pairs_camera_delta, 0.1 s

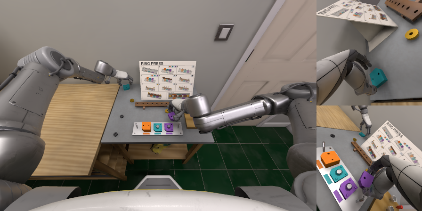R 90 57 610, -1 64 77, -39 -71 59, 43, tips 14 21 134, 26 80 135, 8 80 135, -11 47 60. L -271 -180 881, -11 36 93, -95 24 -20, 61, tips 12 -12 134, 26 -89 135, 7 -89 135, -11 -43 71. Base. Head 0 50. Camera 607, 0 -64 -77

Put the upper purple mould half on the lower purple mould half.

R: position x=-17 y=+24 z=-5 rotation rx=-0.1 ry=+5.8 rz=+6.9 grip=-15 thumb thumb_x=+2 thumb_y=+38 thumb_z=-13 index index_x=-3 index_y=-19 index_z=-5 middle middle_x=-1 middle_y=-19 middle_z=-6 ring ring_x=+0 ring_y=+0 ring_z=+0 | L: position x=-1 y=+1 z=+2 rotation rx=+0.4 ry=+0.4 rz=+0.4 grip=-1 thumb thumb_x=+0 thumb_y=-1 thumb_z=+0 index index_x=+0 index_y=+0 index_z=+0 middle middle_x=+0 middle_y=+0 middle_z=+0 ring ring_x=+0 ring_y=+0 ring_z=+0 | base forward=+0 left=+0 turn_left=+0.0
